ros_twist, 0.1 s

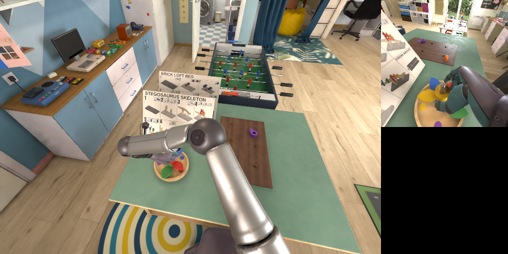R 389 430 131, 50 5 -86, 10 -99 0, 36, tips 15 12 124, 15 82 125, 7 44 74, -10 41 66, -21 39 59. Base. Camera 5 174 810, 63 24 -74, 36 -93 0

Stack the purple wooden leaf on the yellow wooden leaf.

twist: {linear: {x: -0.007, y: -0.001, z: 0.179}, angular: {x: 0.00, y: 0.00, z: 0.00}}
gripper: {position: 0.038}
thumb: {thumb_x: 0.000, thumb_y: 0.000, thumb_z: 0.000}
index: {index_x: 0.000, index_y: 0.000, index_z: 0.000}
middle: {middle_x: 0.000, middle_y: 0.000, middle_z: 0.000}
ring: {ring_x: 0.000, ring_y: 0.000, ring_z: 0.000}
little: {little_x: 0.000, little_y: 0.000, little_z: 0.000}
cmd_vel: {linear: {x: 0.000, y: 0.000}, angular: {z: 0.00}}
